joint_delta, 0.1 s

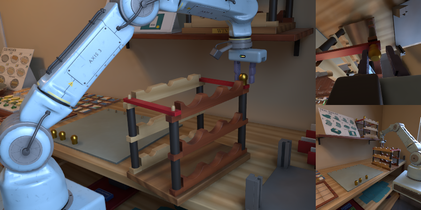R joints 28 40 4 63 -29 91 -42, 615 -272 273, 1 0 -100, -17 -99 0, 37. Torso joints 585. Camera -258 -655 492, 74 60 -30, 61 -79 -6

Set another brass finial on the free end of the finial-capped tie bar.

R495493498488491525492500
